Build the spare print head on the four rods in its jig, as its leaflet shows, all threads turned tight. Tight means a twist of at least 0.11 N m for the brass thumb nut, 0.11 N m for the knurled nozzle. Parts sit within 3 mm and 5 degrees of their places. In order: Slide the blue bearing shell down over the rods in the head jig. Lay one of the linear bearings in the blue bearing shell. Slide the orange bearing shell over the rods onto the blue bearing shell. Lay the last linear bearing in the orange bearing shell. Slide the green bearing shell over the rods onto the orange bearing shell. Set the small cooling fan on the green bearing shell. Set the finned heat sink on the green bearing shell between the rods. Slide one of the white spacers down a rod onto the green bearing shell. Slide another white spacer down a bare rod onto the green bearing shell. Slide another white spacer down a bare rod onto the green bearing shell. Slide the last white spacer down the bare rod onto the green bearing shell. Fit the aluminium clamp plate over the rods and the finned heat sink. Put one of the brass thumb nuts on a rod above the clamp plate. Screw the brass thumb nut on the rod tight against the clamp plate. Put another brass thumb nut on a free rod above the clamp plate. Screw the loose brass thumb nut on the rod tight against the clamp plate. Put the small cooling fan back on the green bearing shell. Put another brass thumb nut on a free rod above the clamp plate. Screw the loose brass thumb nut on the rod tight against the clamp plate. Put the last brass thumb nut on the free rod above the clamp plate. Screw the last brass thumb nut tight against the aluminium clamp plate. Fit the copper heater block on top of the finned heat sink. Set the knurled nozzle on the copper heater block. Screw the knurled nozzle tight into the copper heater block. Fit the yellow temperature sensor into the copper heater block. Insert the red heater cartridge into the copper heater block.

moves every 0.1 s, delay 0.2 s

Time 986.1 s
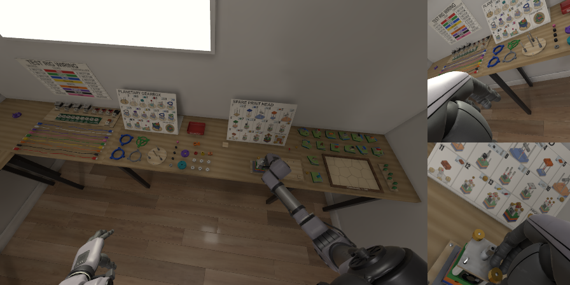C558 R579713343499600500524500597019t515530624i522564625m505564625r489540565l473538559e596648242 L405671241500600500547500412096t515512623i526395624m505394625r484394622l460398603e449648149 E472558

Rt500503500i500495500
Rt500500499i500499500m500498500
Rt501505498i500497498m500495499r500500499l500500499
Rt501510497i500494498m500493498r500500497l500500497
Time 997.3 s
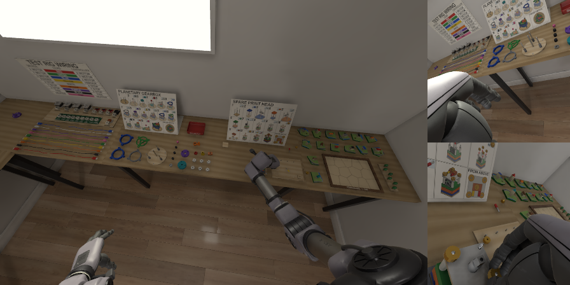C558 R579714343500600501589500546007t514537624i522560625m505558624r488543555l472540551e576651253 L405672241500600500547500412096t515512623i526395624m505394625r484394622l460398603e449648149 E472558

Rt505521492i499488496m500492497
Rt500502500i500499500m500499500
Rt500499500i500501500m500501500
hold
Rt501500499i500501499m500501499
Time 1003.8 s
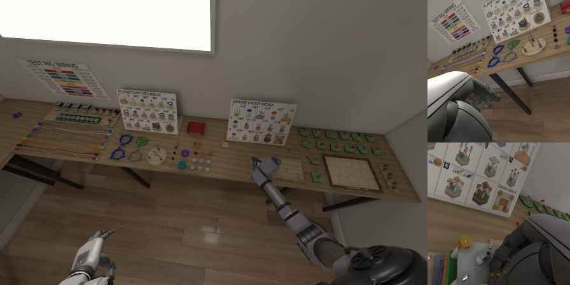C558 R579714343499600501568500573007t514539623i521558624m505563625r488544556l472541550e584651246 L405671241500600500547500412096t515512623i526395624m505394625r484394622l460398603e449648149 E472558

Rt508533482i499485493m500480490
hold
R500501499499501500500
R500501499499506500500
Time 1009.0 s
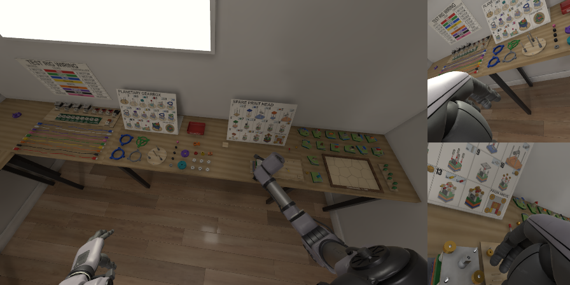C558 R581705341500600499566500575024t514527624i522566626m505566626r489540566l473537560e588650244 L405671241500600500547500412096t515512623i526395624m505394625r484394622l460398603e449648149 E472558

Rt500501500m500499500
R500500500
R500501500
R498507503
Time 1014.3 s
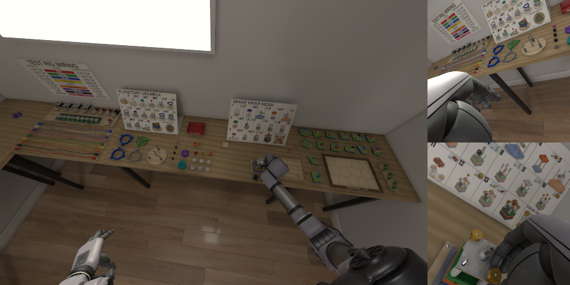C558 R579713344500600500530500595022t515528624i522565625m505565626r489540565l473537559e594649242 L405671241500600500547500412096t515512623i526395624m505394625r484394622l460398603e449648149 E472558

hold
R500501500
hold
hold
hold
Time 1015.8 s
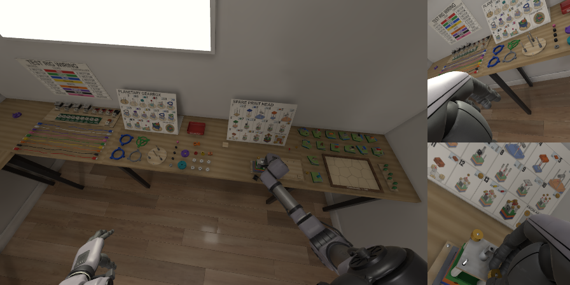C558 R579714343500600500530500595009t515536624i522560625m505560625r489540564l473537558e594649242 L405671241500600500547500412096t515512623i526395624m505394625r484394622l460398603e449648149 E472558

Rr500500497l500500498
Rr500501497l500500498
hold
Ri498481492r500501497l500501498
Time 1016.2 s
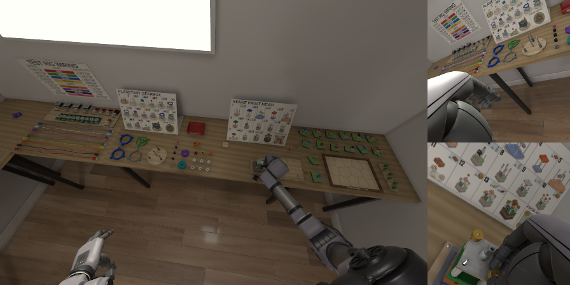C558 R579714343500600500530500595008t514537624i522559625m505560625r489540560l473537555e594649242 L405671241500600500547500412096t515512623i526395624m505394625r484394622l460398603e449648149 E472558

hold
R501500500500503500500
R501500500500509500500i499482492r500501499l500501499
R500501500500510500500
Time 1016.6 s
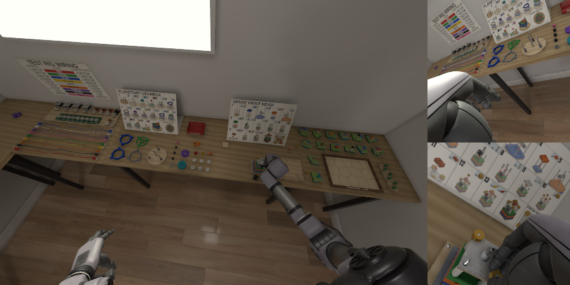C558 R579714343500600500530500596007t514537624i521558625m505560625r488542557l473538553e594649242 L405671241500600500547500412096t515512623i526395624m505394625r484394622l460398603e449648149 E472558

hold
Rt509535481i499484493m500480489l500501499
hold
hold
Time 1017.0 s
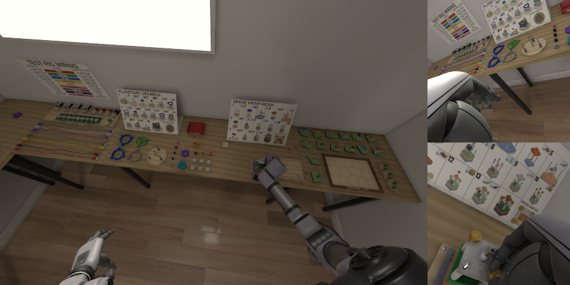C558 R579714344500600500539500592007t512537624i521557625m505561626r488543556l472539552e591649243 L405671241500600500547500412096t515512623i526395624m505394625r484394622l460398603e449648149 E472558

R500500500500506500500
R500500500500510500500
R500500500500507500500
hold
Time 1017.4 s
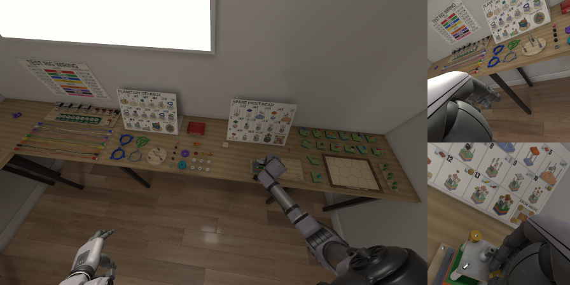C558 R579714344500600500542500591007t513537624i521557625m505561625r488543556l472540551e591650243 L405672241500600500547500412096t515512623i526395624m505394625r484394622l460398603e449648149 E472558

hold
hold
R500500500500504500500
R500500500500507500500
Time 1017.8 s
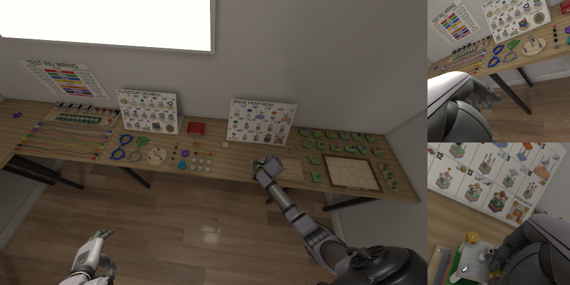C558 R579714344500600500547500588007t513537624i521557625m505561625r488543556l472540551e589650244 L405671241500600500547500412096t515512623i526395624m505394625r484394622l460398603e449648149 E472558

R500500500500506500500
hold
Rt510535481m500479489
hold
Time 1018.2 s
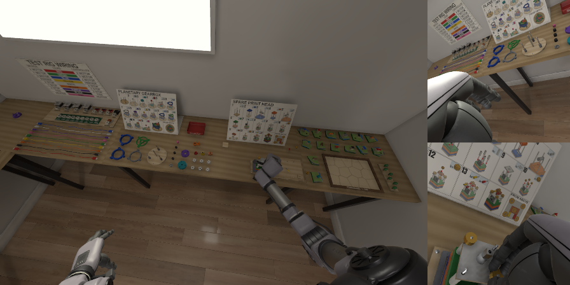C558 R579714344500600500553500585007t513537624i521557625m505561625r488543556l472540551e588650244 L405671241500600500547500412096t515512623i526395624m505394625r484394622l460398603e449648149 E472558

hold
R500500500500504500500
R500500500500507500500
hold
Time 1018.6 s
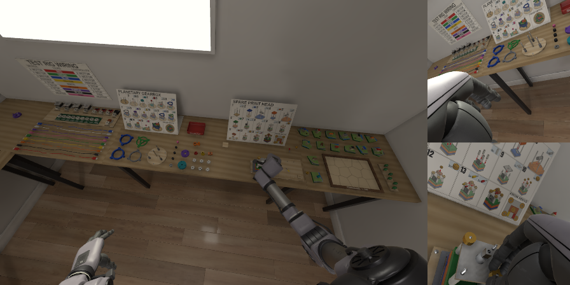C558 R579714344500600500553500585007t516537624i521558625m505560625r488543556l472540551e588650244 L405671241500600500547500412096t515512623i526395624m505394625r484394622l460398603e449648149 E472558

Rt506535481i499482492m500481489
hold
hold
R500500500500504500500
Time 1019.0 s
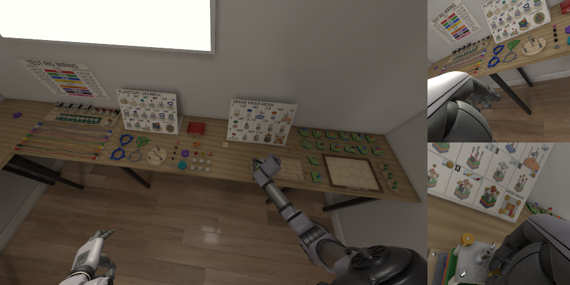C558 R579714344500600500558499581007t516537624i521558625m505560625r488543556l472540551e586651245 L405671241500600500547500412096t515512623i526395624m505394625r484394622l460398603e449648149 E472558

R500500500500507500500
hold
R501500500
hold
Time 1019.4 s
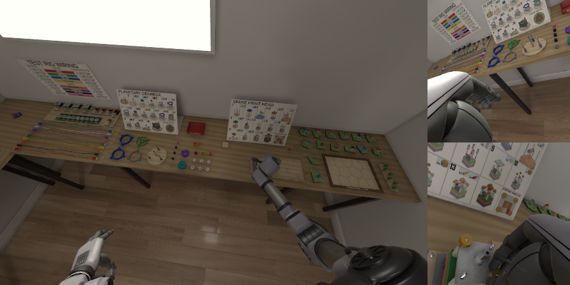C558 R579714344500600500562499578007t516537624i521558625m505560625r488543556l472540551e585651245 L405671241500600500547500412096t515512623i526395624m505394625r484394622l460398603e449648149 E472558

hold
R501500500499504500500t506535482
R501500500499506500500
hold
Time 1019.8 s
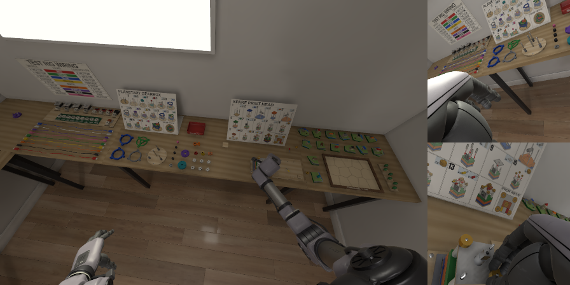C558 R579714344500600500563500578007t515537624i521558625m505560625r488543556l472540551e585651246 L405671241500600500547500412096t515512623i526395624m505394625r484394622l460398603e449648149 E472558

R500500500500502500500
hold
hold
R500500499500503500500
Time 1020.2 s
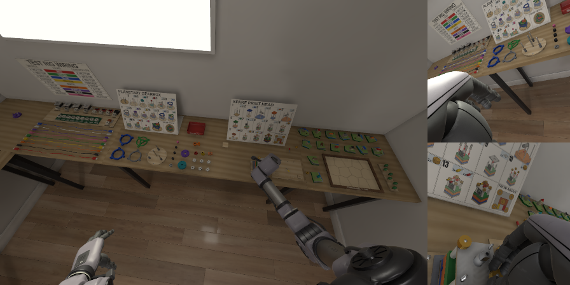C558 R579714344500600500567500574007t514537624i521558625m505560625r488543556l472540551e583651247 L405671241500600500547500412096t515512623i526395624m505394625r484394622l460398603e449648149 E472558

R500500499500506500500
hold
hold
hold
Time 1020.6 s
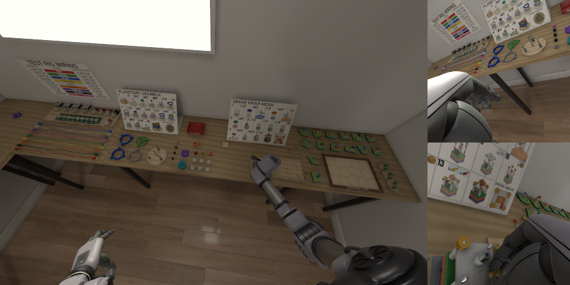C558 R579714344500600500570500571007t514537624i521558625m505561625r488543556l472540551e583651247 L405671241500600500547500412096t515512623i526395624m505394625r484394622l460398603e449648149 E472558

R500500500500503500500
R500500500500506500500
R500500500500505500500
hold
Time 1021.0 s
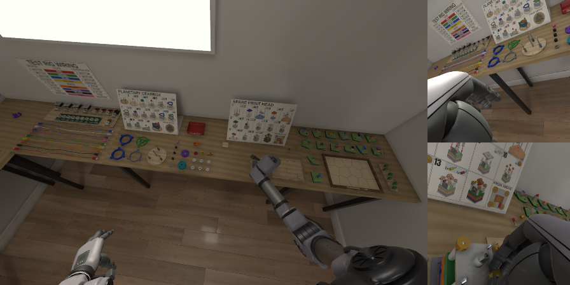C558 R579714344500600500572500569007t514537624i521558625m505561625r488543556l472540551e582651248 L405671241500600500547500412096t515512623i526395624m505394625r484394622l460398603e449648149 E472558

hold
R501500500500503500500
R501500500500506500500
hold
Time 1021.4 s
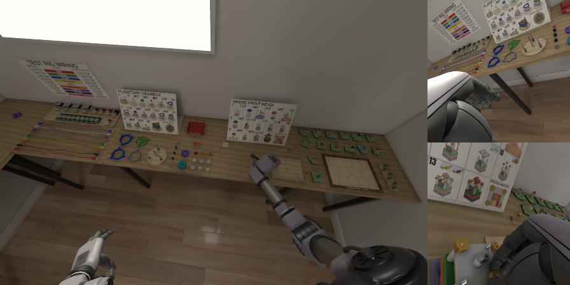C558 R579714344500600500574500567007t514537624i521558625m505561625r488543556l472540551e581651248 L405671241500600500547500412096t515512623i526395624m505394625r484394622l460398603e449648149 E472558

R500500499
hold
hold
R500500500500504500500
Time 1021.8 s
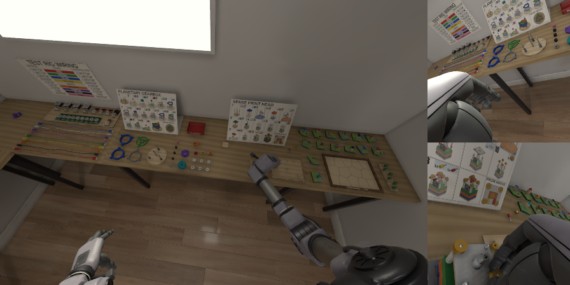C558 R579714344500600500577500563007t514537624i521558625m505561625r488543556l472540551e580651249 L405671241500600500547500412096t515512623i526395624m505394625r484394622l460398603e449648149 E472558

R500500500500506500500t509535482i499483493m500479489
R500500500500504500500
hold
hold
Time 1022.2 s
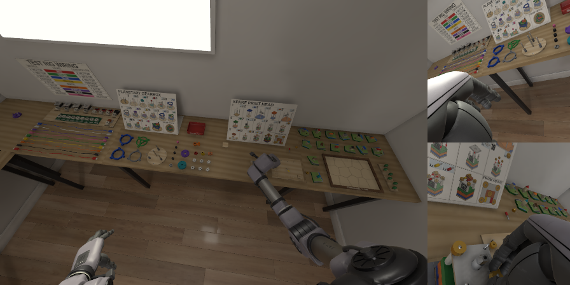C558 R579714344500600500580500560007t514537624i521558625m505560625r488543556l472540551e579651250 L405671241500600500547500412096t515512623i526395624m505394625r484394622l460398603e449648149 E472558

R500500499500504500500
R500500500500506500500
R500500500
R500500499500502500500
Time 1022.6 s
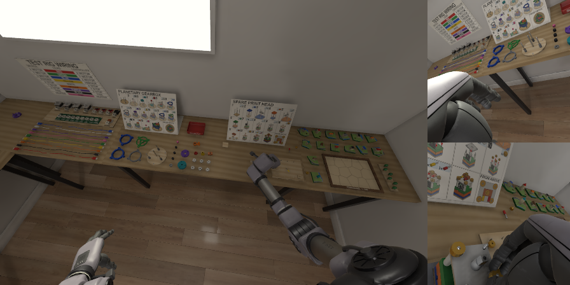C558 R579714344500600500582500558007t515537624i521558625m505560625r488543556l472540551e578651250 L405671241500600500547500412096t515512623i526395624m505394625r484394622l460398603e449648149 E472558

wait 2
Rt506527488i499487495m500484492
Rt502510497i500495499m500494498
Rt500499500i500501500m500501500
hold
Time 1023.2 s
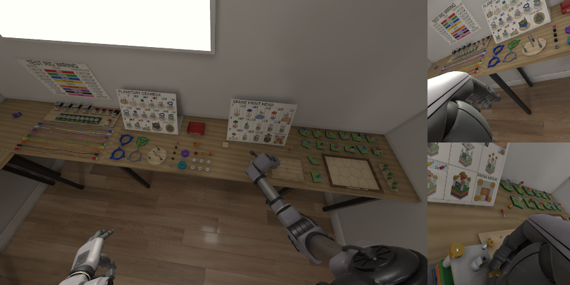C558 R579714344500600500584499555008t515537624i521558625m505560625r488543556l472540551e578651251 L405671241500600500547500412096t515512623i526395624m505394625r484394622l460398603e449648149 E472558

Ri500500499
Rt500500499i500500499m500501500
Rt500498500i500502500m500503500
Rt501494500i500505500m500505500r500499503l500499502
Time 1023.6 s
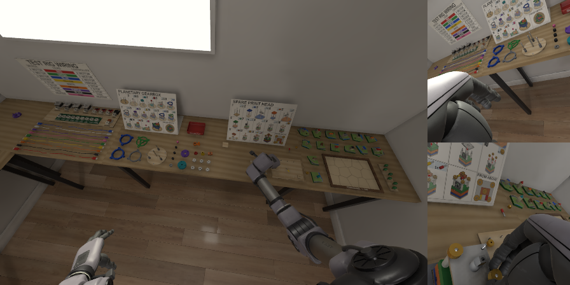C558 R579714344500600500584500555013t514534624i522561625m505562625r488543556l472540551e578651251 L405671241500600500547500412096t515512623i526395624m505394625r484394622l460398603e449648149 E472558

Ri501505500r500498506l501498505
Rt500497500i500503500m500501500r500497506l501498506
R500500501i500500501m500499500r500499506l500499505
Ri500499500r500500504l500500503
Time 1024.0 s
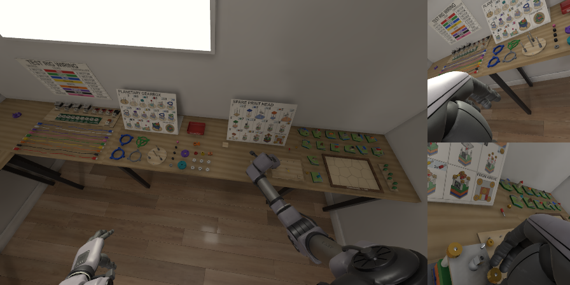C558 R579714344500600500584500555023t515528624i522566625m505567625r489541560l473538554e578651251 L405671241500600500547500412096t515512623i526395624m505394625r484394622l460398603e449648149 E472558

Rr500500503l500500502
hold
Rl500500501
hold
R500498500
R500495500
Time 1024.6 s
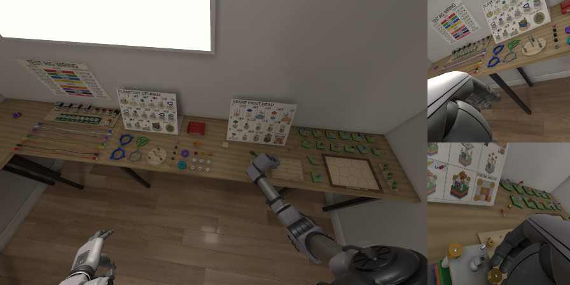C558 R579714344500600500584500555022t515528624i522565625m505565625r489540566l473538559e578651251 L405671241500600500547500412096t515512623i526395624m505394625r484394622l460398603e449648149 E472558

R500492500
R500490500
R500489500
R500490500
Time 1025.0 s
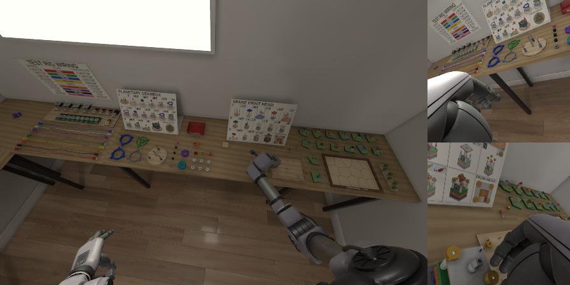C558 R579711344500600500584500555022t515528624i522565625m505565625r489540566l473538559e578651251 L405671241500600500547500412096t515512623i526395624m505394625r484394622l460398603e449648149 E472558

R500493500
hold
hold
hold
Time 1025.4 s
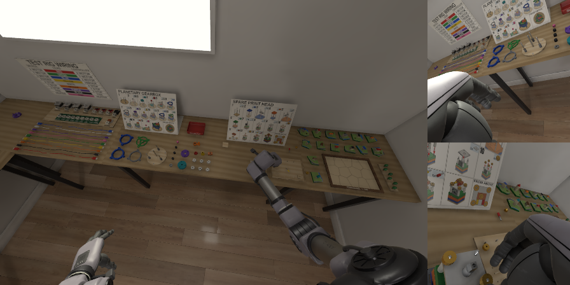C558 R579708344500600500584500555022t515528624i522565625m505565625r489540566l473538559e579651250 L405671241500600500547500412096t515512623i526395624m505394625r484394622l460398603e449648149 E472558

Rt500499501i500502501m500499500
Rt500491502i501512503m500492494
Rt500477502i502525502m500479476
Rt500467499i503532499m500479459
Rt500470497i502526497m500489464
Rm500500477
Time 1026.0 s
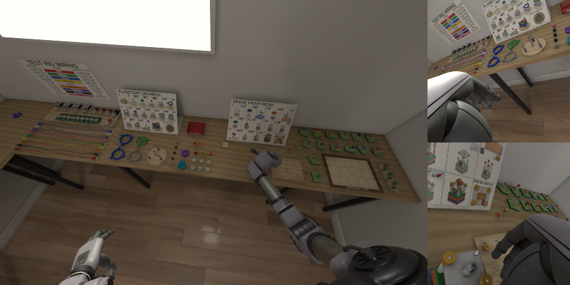C558 R579708344500600500584500555039t515512627i524585628m505548608r489540566l473538559e579651250 L405671241500600500547500412096t515512623i526395624m505394625r484394622l460398603e449648149 E472558

Rm500501490
hold
Rm500500498
hold
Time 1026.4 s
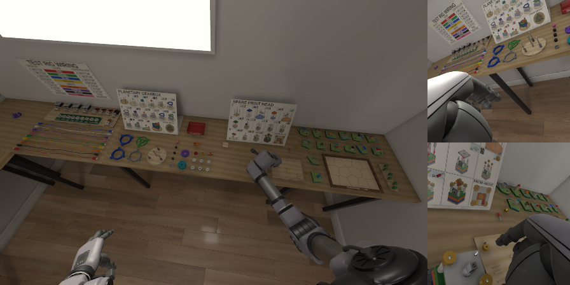C558 R579708344500600500584500555070t515488623i526603625m505543575r489540566l473538559e579651251 L405671241500600500547500412096t515512623i526395624m505394625r484394622l460398603e449648149 E472558

hold
R495494497498491498500t501506501i500498500
R489489494496481496500t500510501i499495500
R484492490495472494500t500512501i499493500
R482498488495468493500t500511499i500494499
R480503487496466492500t500510493
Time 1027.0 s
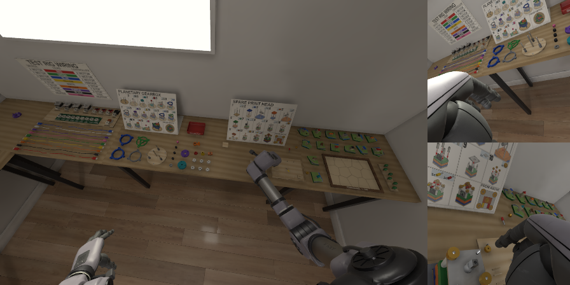C558 R577705343503600498576499565061t515494624i525597627m505543574r489540566l473538559e580652248 L405671241500600500547500412096t515512623i526395624m505394625r484394622l460398603e449648149 E472558

R480505488498465491500t500510489i499495497
R480507487499465491500t500510486i499493492
R480507486500466491500t500510490i499491488
R480508486501465491500t500504495i499491487
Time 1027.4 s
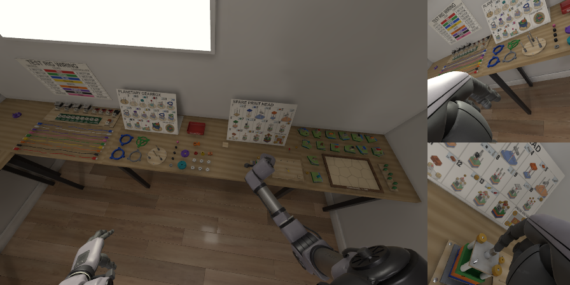C558 R569705337518598497534497594042t515509618i524590625m505543574r489540566l473538559e579653238 L405671241500600500547500412096t515512623i526395624m505394625r484394622l460398603e449648149 E472558

R481509486502465491500t500503499i499491492
R482510486504466492500t500503500i500496496
R481511485505464492500i500497499
R482511485505465493500i500498499
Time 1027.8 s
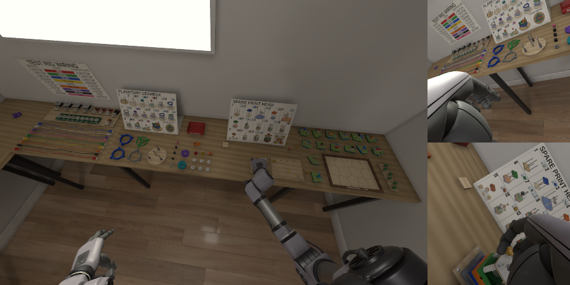C558 R562708333529595508490494599028t515517608i524578612m505543574r489540566l473538559e579653228 L405671241500600500547500412096t515512623i526395624m505394625r484394622l460398603e449648149 E472558

R482511485506465494500t501507498i500493498m500500498r500501499l500500499
R483512485507465495500t500500499i500499500m500500499r500500501l500499500
R484512485508465496500t500505499i499495499m500500499r500500499l500500499
R485512486508466497500t499497501i500502501m500500501r500500501l500500501
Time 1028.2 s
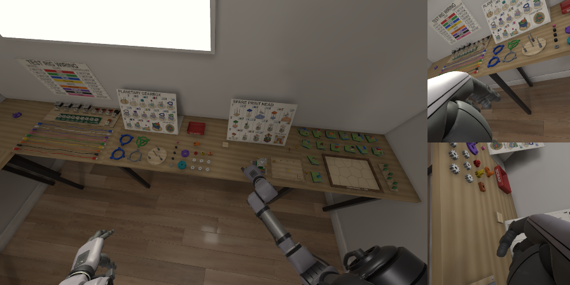C558 R553713327529589534435492576021t516522608i523572609m505544574r489540565l473538559e581652219 L405671241500600500547500412096t515512623i526395624m505394625r484394622l460398603e449648149 E472558

R485512487508467498500
R486511488507469500500t500497501
R487510489507472501500
R490507492505477501500
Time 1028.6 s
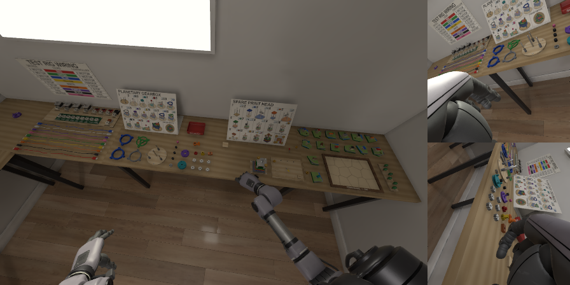C558 R546718322512582556407490534020t515522608i523571609m505543574r489540566l473537560e587650217 L405671241500600500547500412096t515512623i526395624m505394625r484394622l460398603e449648149 E472558

R493505495503484501500
R496503498501491501500
hold
hold
